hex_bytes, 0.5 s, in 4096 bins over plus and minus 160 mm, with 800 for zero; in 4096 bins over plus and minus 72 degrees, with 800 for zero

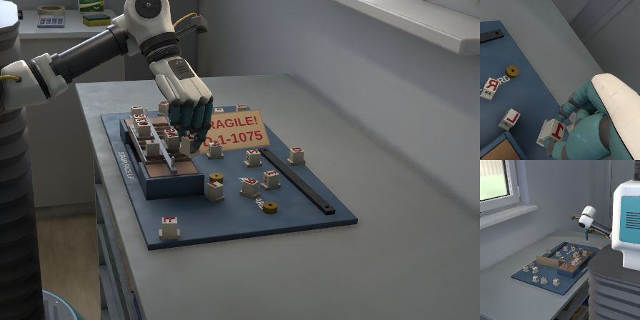R -62 414 1005, 0 100 0, 69 0 -73, 10, tips 15 27 124, 16 60 126, 7 45 63, -10 42 56, -22 42 51. Base. Camera 548, 2 41 91, 100 -5 0

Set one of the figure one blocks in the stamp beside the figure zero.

97F32B8028007F9452FFF800800800800800800800800800800800800800800800800800800
